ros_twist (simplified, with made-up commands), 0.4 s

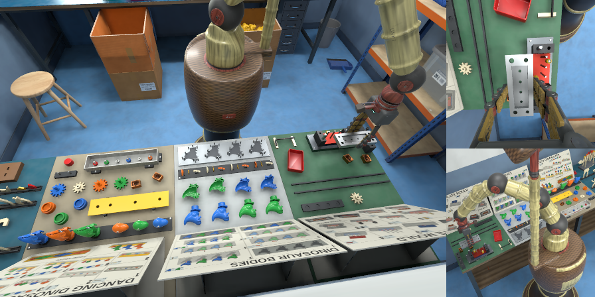R 436 471 123, 0 0 -100, -100 1 0, 57. Base. Camera 877 -134 800, -56 10 -83, 14 99 2

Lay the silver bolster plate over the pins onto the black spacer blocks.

twist: {linear: {x: -0.139, y: -0.056, z: -0.009}, angular: {x: 0.00, y: 0.00, z: 0.00}}
gripper: {position: 0.046}
cmd_vel: {linear: {x: 0.000, y: 0.000}, angular: {z: 0.000}}
